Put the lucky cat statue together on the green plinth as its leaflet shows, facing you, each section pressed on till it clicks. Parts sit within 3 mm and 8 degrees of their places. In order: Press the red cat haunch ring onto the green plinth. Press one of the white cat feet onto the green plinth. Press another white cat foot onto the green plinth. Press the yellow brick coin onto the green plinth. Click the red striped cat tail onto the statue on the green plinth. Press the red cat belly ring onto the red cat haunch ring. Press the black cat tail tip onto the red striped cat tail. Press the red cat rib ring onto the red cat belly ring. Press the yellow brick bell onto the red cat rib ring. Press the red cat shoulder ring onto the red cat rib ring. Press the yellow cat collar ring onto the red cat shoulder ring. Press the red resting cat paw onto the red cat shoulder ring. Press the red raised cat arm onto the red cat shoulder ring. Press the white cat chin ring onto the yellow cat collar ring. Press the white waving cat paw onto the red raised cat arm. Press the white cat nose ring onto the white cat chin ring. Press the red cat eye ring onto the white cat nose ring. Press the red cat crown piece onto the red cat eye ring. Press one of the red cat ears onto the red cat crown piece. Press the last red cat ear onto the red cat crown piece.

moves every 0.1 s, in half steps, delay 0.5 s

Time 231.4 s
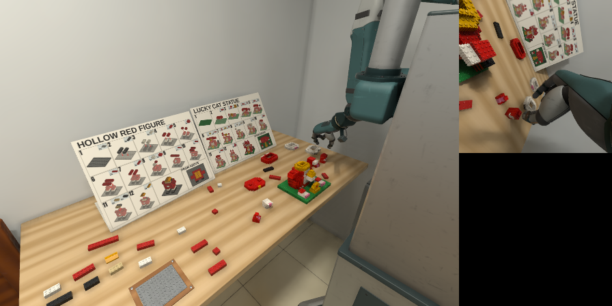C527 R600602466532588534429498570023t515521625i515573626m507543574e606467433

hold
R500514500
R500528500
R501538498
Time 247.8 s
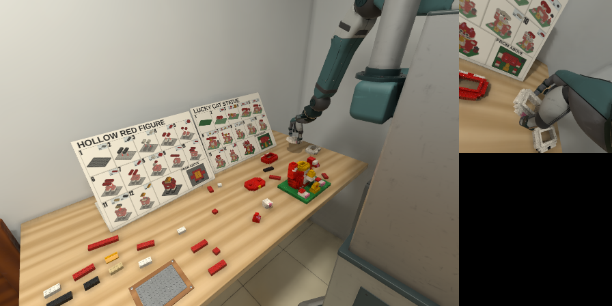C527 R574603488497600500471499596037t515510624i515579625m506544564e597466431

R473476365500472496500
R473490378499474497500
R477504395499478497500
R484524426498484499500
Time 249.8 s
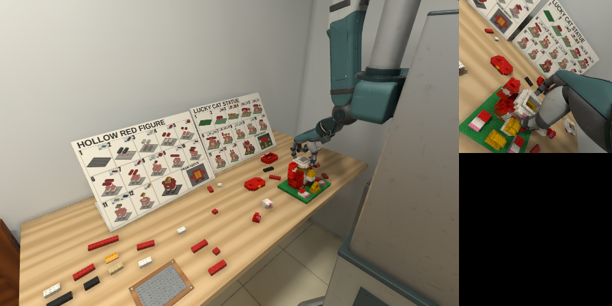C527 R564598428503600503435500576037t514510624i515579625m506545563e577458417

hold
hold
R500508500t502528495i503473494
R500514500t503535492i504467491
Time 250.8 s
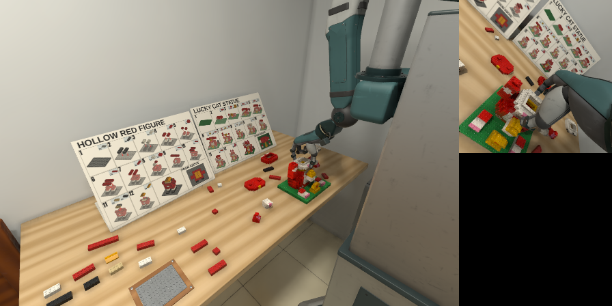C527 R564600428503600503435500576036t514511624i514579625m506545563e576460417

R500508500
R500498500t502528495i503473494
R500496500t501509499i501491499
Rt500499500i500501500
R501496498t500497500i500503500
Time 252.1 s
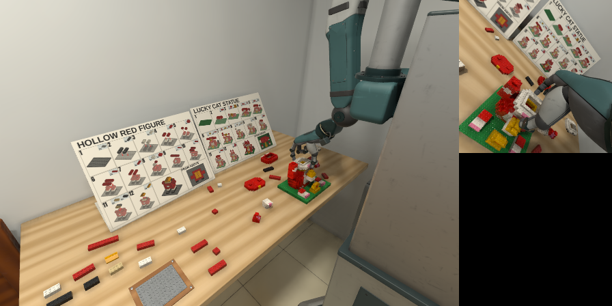C527 R564599428503600503436500576047t514504624i515587625m506544565e577459417

R473438476496502509500t501508500i501492500m500500499
R448438454491506516500t500502500i500497500m501500500
R426458434486508522500t500498500i500499500m500499500
R413480424482508527500t501511499i501488498m500500499
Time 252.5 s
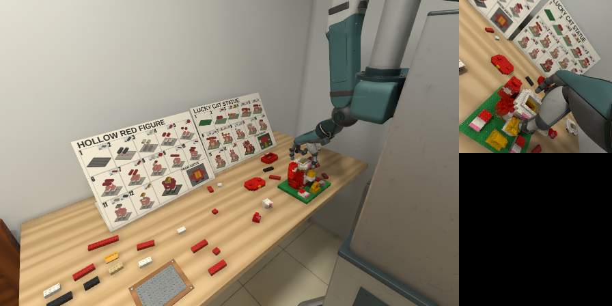C527 R564598428503600503436500576044t515506624i515586625m506543574e577457416

R412506421482508527500t500502500i500500501m499500500
R413526424480508526500t501508499i501493499m500500499
R425556431482508523500t500496501i500506501m500500501
R435584442483506519500
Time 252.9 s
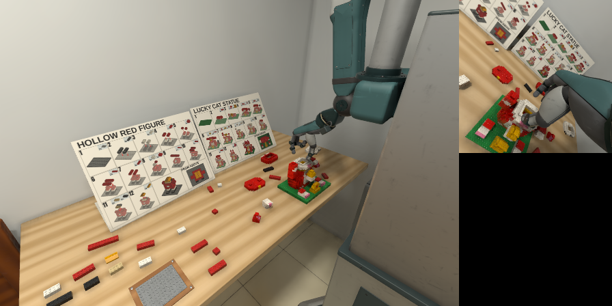C527 R557587422496600499438498578029t515516624i515576625m506544574e574446407

R456604460487504514500i499506501
R475586476i499502500
R493546491
hold
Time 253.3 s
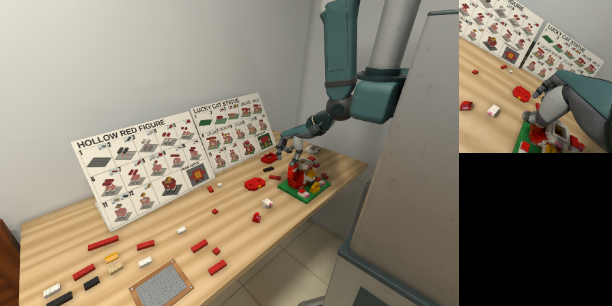C527 R539589406477596486443498582021t515522624i516571625m506543573e560454397

hold
hold
R496508498
hold
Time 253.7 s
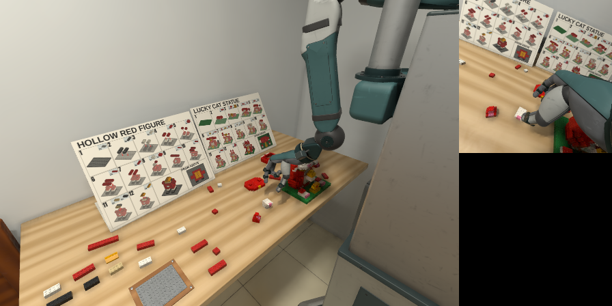C527 R531606399470593480445500583028t515518625i515576626m506543574e553472395

hold
R498500499
hold
hold
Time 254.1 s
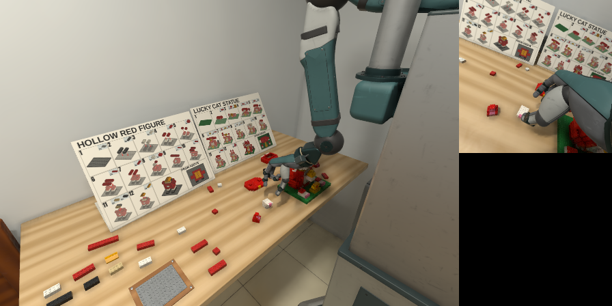C527 R531607399469593480445500583028t515517625i515576625m506543574e552472395

Rt500502500i500499500
Rt500506499i500496499m500500499
Rt500502500i500499500m500501500
Rt500505499i500496500m500500499
Rt500499500i500500501m500500501
hold
Ri500501500
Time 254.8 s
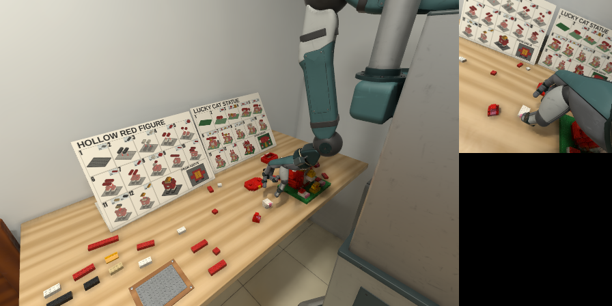C527 R530608399469593480444500583027t515518625i515576625m506543574e552473395

Rt500496500i500502499
R501504498499502502500i500502500
R501512498i500502500
R501534498
R503554499
R503544499
hold
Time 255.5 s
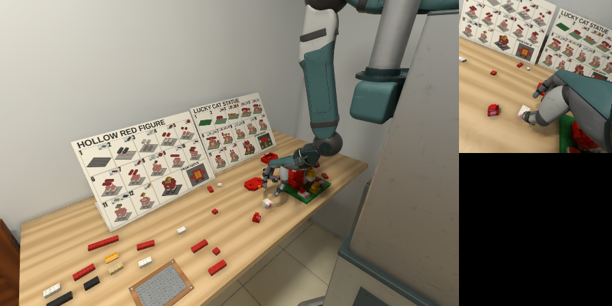C527 R530608399469593480444500583025t515519624i515575625m506543574e552473395

hold
hold
R496504500
R492508499
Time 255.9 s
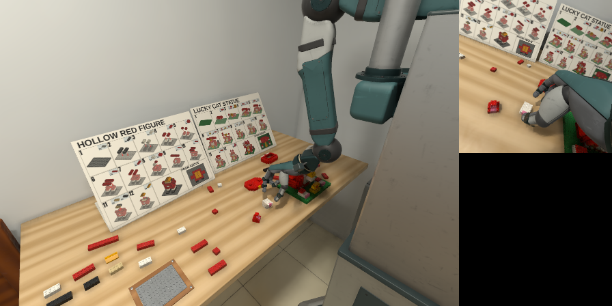C527 R531616398469593479445500583028t515517624i515576625m506543574e551482395

R494506500
R498502499500500500500
hold
hold
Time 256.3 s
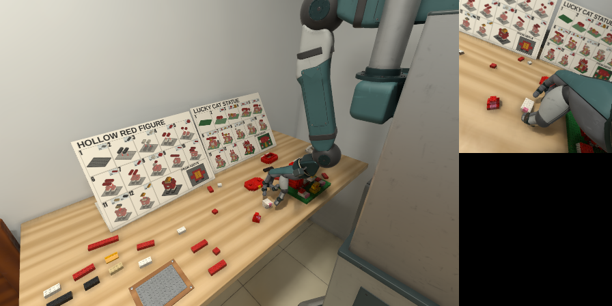C527 R531616398468593480445500583028t515517624i515576625m506543574e551483395

Rt500503500i500497500m500500499
Rt500505500i500496500m500500497
Rt500503500i500498500m500500499
Rt500504500i500496500m500500498
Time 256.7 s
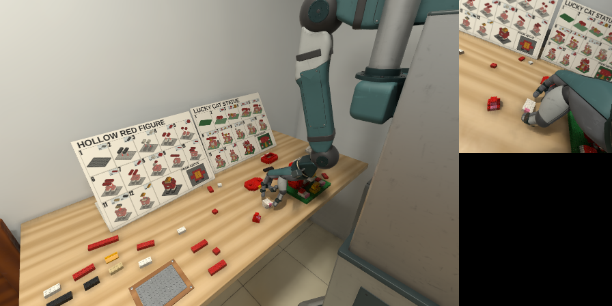C527 R530618398468593479445500583028t515517624i515576625m506543574e551483395

Rt500499500i500501500m500500502
Ri500501500
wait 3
R504496500t500497500i500502500
R507492499501500498500
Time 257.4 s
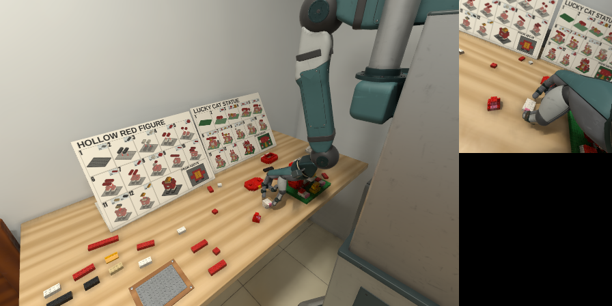C527 R530617398468593479445500583023t515521624i515574625m506543574e551483395

R507492499
hold
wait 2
R494508500
R491510501500498500500
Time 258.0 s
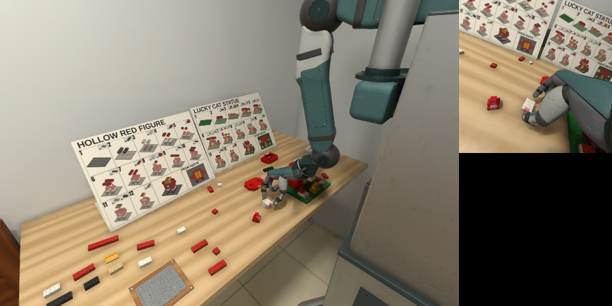C527 R530616398469593479445500583027t515518624i515576625m506543574e551482395

hold
R500500500
hold
hold
Rt500501500i500499500
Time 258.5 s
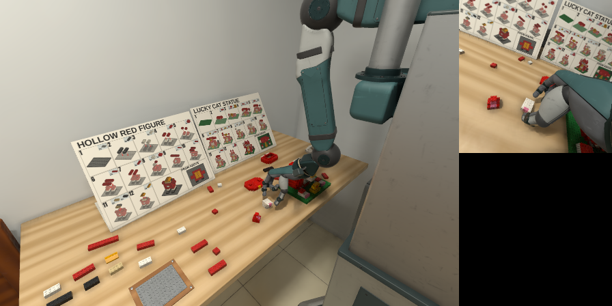C527 R530617398469593479444500583027t515518624i515576625m506543574e551483395

Rt500505500i500496500m500500498
Rt500501500i500499500m500501500
Rt500504500i500496500m500500499
Rt500499500i499500500m500500501
hold
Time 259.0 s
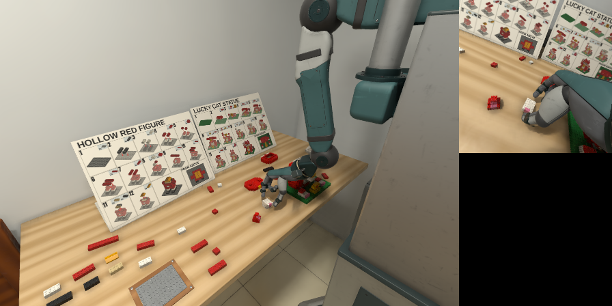C527 R530618398469593479444500583027t515518624i515576625m506543574e551483395

Rt500499500i500501500
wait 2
R503474503501498498500t500498500i500503500
R509448508505494493500
R525434524517480481500t500498500i500502500
R538438538525468472500
R538460538526466470500
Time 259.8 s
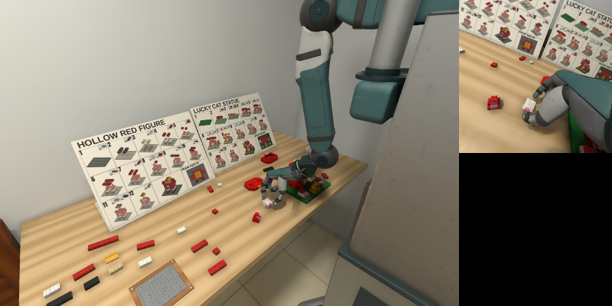C527 R530618398469593479444500583024t515520624i515574626m506544574e551483395

R532486531519472475500
R518500519511484485500
hold
hold
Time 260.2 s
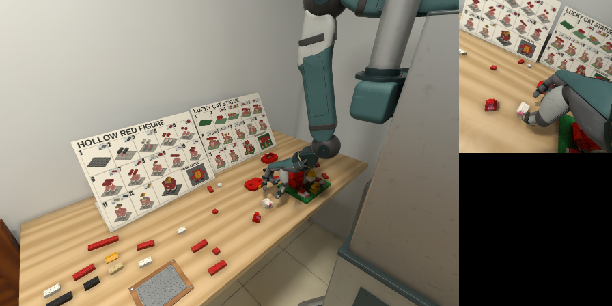C527 R533608402479597484437499577027t515518624i515576626m506544574e555469398

hold
B496500500
B485500500
B470500500
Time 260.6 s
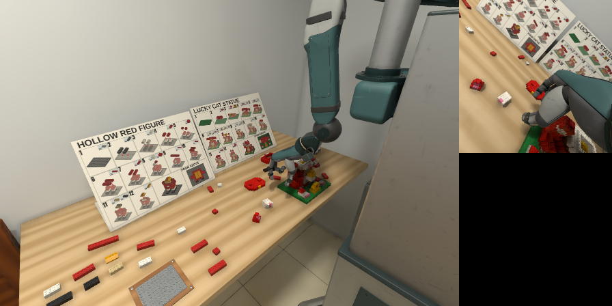C527 R539605407495600494425500566027t515518624i515576626m506544574e558465400

B455500500
B445500500
B440500500
B442500500
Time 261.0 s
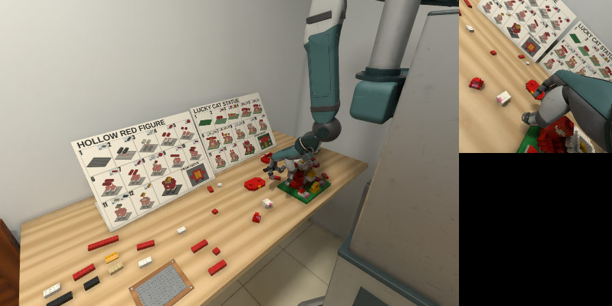C527 R539605407495600494425500566027t515518624i515576626m506544574e556465399

B448500500
B460500499
B475500500
hold
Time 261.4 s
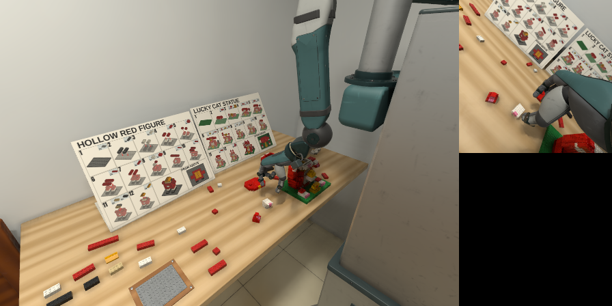C527 R525605394495600494425500566027t515518624i515576626m506544574e541465385

hold
hold
hold
hold
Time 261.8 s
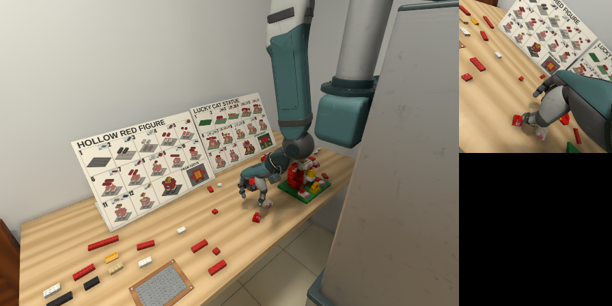C527 R510605381495600494425501566027t515518624i515576626m506544574e529465373

R513488510500504500500
R529480523500510500500
R551494539499520502500
R565518551499526502500
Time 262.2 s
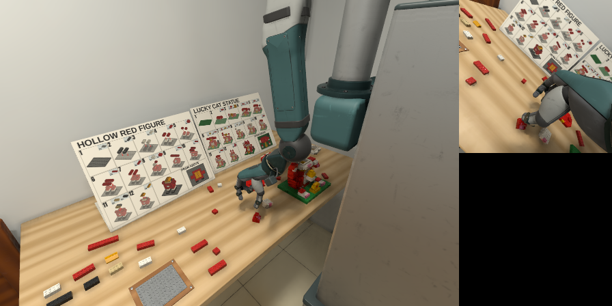C527 R510605381495600494425500566027t515518624i515576626m506544574e528465373

R572540556499528502500
R568550555500526500500
R551554539500518500500
R532552522502512501500
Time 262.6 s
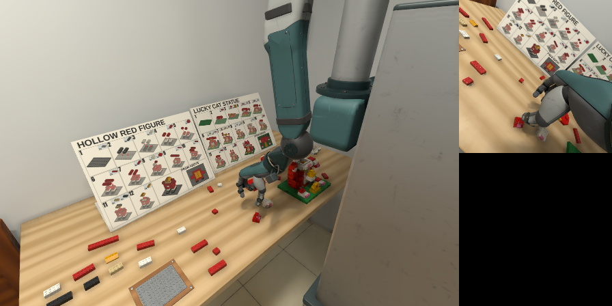C527 R513602383495600494428500569027t515518624i515576626m506544574e532463377

R515534511
hold
hold
hold
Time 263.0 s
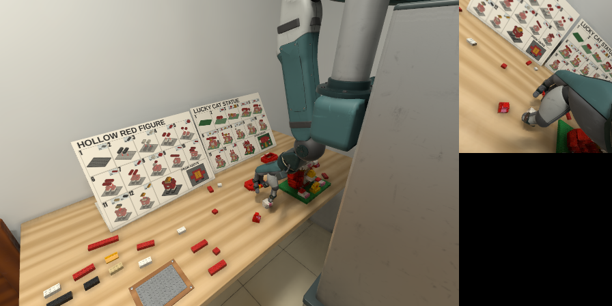C527 R526610394493600494442501582027t515518624i515576626m506544574e539473388

R497508507501498498500
R494518515t500501500i500499500
R495524511501498498500t500505500i500495500m500500499
R500522504t500503500i500497500m500500501
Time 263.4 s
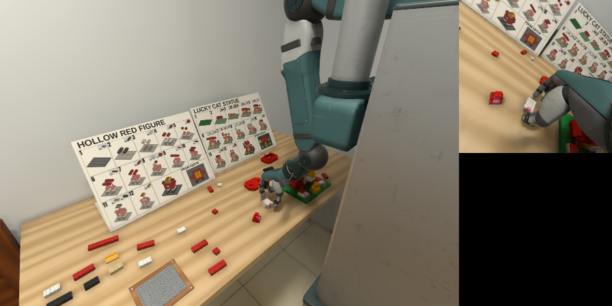C527 R529616396492600495445500584027t515518624i515576626m506544574e541478390

R503514499t500504500i500496500m500500499
R500506500t500500501i500499500m500500501
Rt500499500
R500500500t500504500i500494500
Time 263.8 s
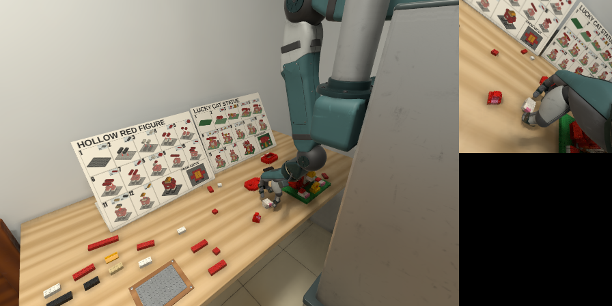C527 R528619398493600496444500583027t515518624i515576626m506544574e541480391

Rt500506500
Ri500494500
Rt500505500i500494500
Rt500503499i500495499m500500499
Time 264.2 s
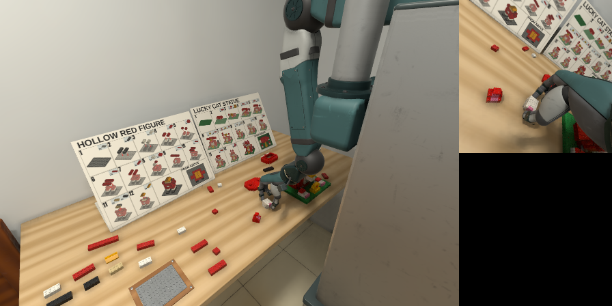C527 R528621398493600496444500583022t515521625i515572626m506543574e541482391

Rt500503499m500500497
hold
Rt500504499m500500497
Rm500500497
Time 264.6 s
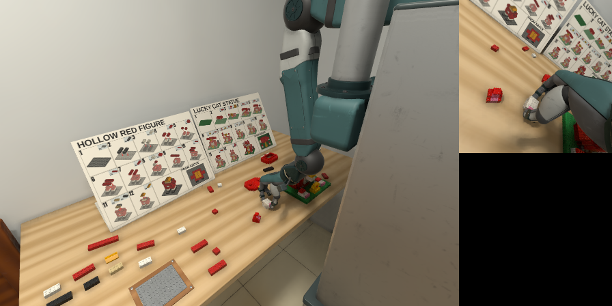C527 R528621398493600496444500583015t515525625i515567626m506543575e541482391

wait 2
R498500499506484492500
R497500497513468484500
R495500496518458479500
R496500494520456478500
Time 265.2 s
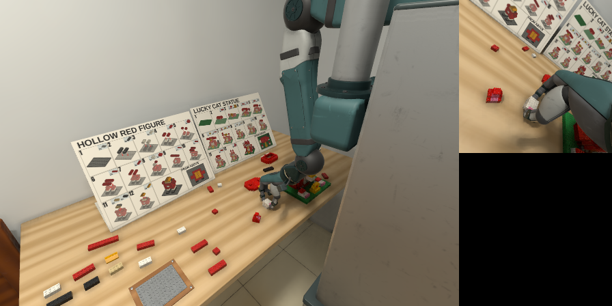C527 R528621398493600496444500583015t515525624i515566626m506544570e541482391

R496502494524454480500
R499502493526456480500
R499502493524460484500
R498502495523468488500
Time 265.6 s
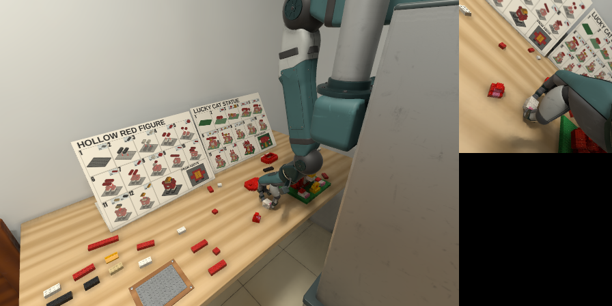C527 R528621398503600503430500572015t515525624i515566626m506544569e539482390

R499502497514482493500
R501502498505494498500
hold
R500500500500500500500
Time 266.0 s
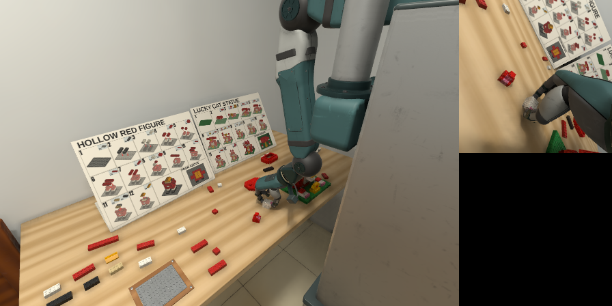C527 R528621397512597523412500547015t515525624i515566626m507544569e537483388

R500498500t501505499i501495499m500500499
R500484500t501510498i501491498m500500497
R502466501i502490497
R509446508500504500500t501512498i502489497m500500497
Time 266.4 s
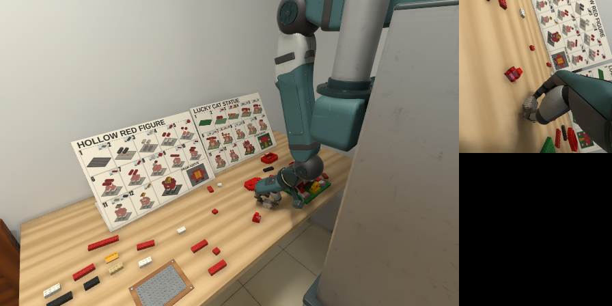C527 R528622397513595530408500539015t515525624i515566626m507544569e536484387

R521430518500510500500m500500497
R541414532499516502500t501512497i501489497
R557404544499524502500m500501498
R570402556497528501500
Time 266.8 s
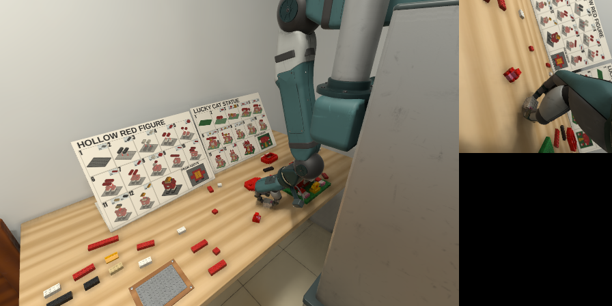C527 R528618397513595530408500539015t515526624i515566626m507544567e537481387

R575408560498530499500
R574422557500528500500
R565442551500524500500
R551478539500518500500
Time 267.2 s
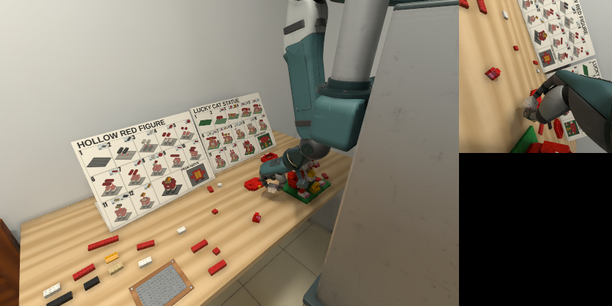C527 R535602403515595528413499549014t515526624i516566625m507544564e545464390

R535510526500512500500
R518518514500506500500
hold
hold
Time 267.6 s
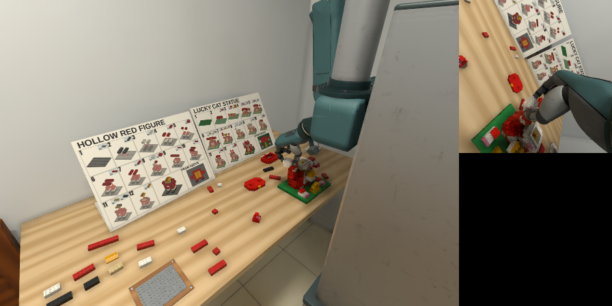C527 R549586414519595524423499564015t515526624i515565625m507545564e560446391

hold
R503504499501502503500
R503510499500506504500
R503512499
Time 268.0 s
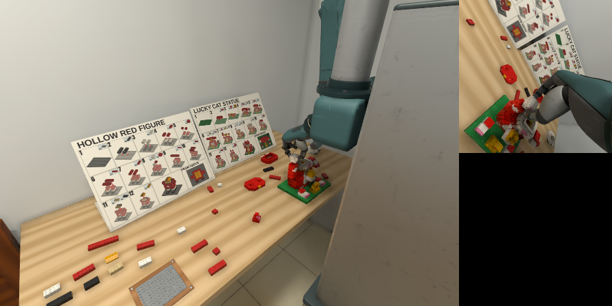C527 R553587417520595522427499569015t515526624i515565625m507545564e563448394

R500510500
R500506500
R500506500
R500508500
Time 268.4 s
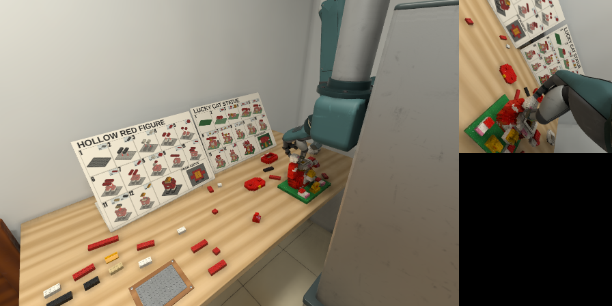C527 R553588417519596522429498570015t515526624i515565625m507545564e563449395

R500508500
R500508500
R502510501
hold
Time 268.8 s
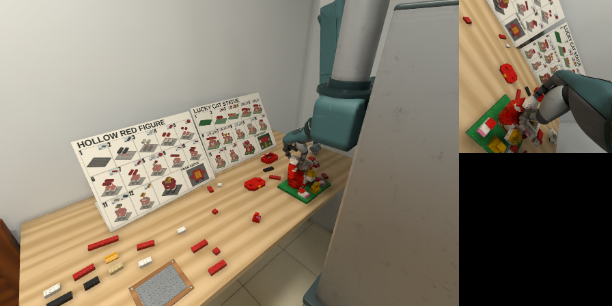C527 R553590417519596522429498570015t515526624i515565625m507545564e563451395

hold
hold
R500502500
R500500500
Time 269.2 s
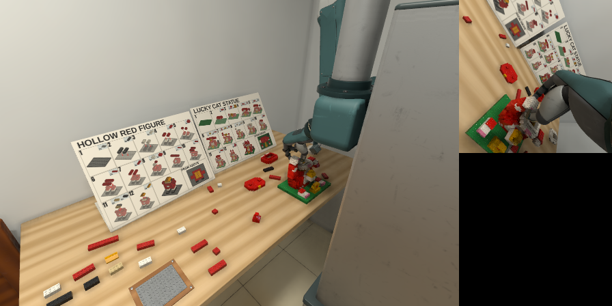C527 R553590417519596522429497570015t514525624i515565625m507545564e563452396

R502500501
R504502502500502500500
R501502503
R499502502500500500500
R497502501
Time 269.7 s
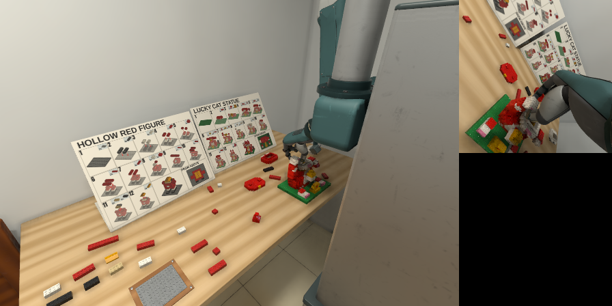C527 R553590417519596522429497570015t515525624i515565625m507545564e563451396

R496504500
R496504498500498500500
R497502497
hold
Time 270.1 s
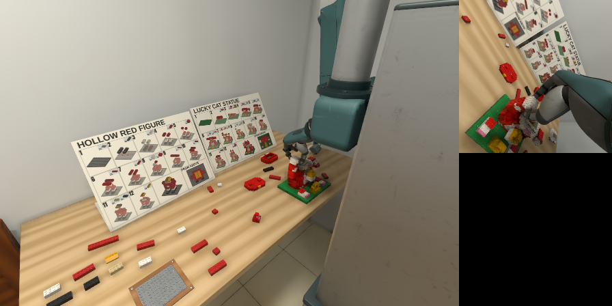C527 R554590418519596522430497571015t515525624i515565625m507545564e563451396

R500500496
R502500494
R504500495
R505500498
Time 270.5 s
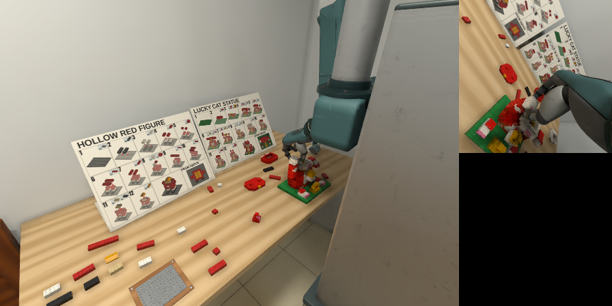C527 R553590417519596522429497570015t515525624i515565625m507545564e563452396

R505500498500502500500
R507500499
R506500500
R504500502
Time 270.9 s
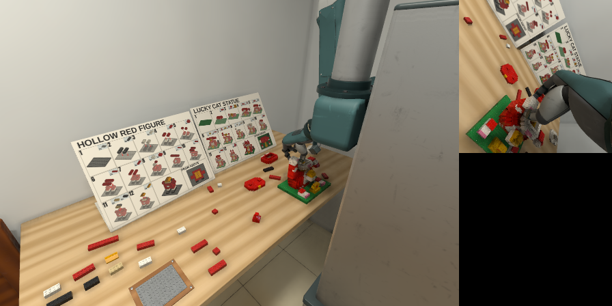C527 R553590417518596523429497570014t515526624i515566625m507545564e563452396

R501500503
R500500500
R498502499
R499504497
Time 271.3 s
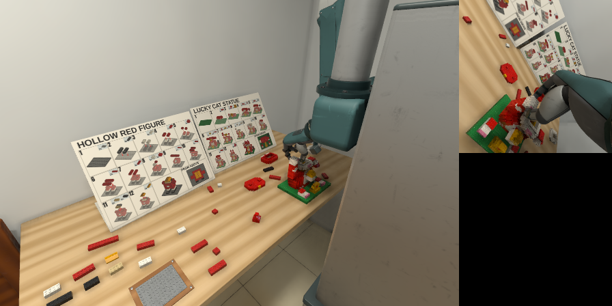C527 R554590417519596523429497571014t516527624i515567626m507545564e563452396

R501504498
hold
R502504501
hold
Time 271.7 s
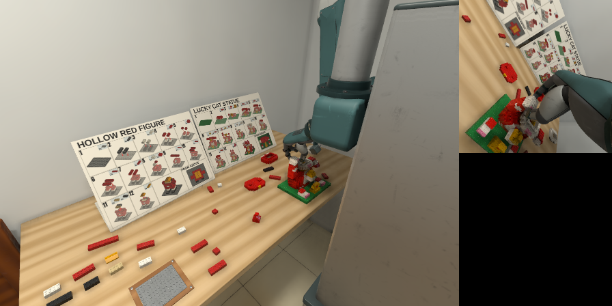C527 R554590417519596522429497571014t516527624i515567626m507545564e563452396

hold
R501508498t500512497i502484496
R500512500t502523493i504474491
R502516501t503531488i506466485
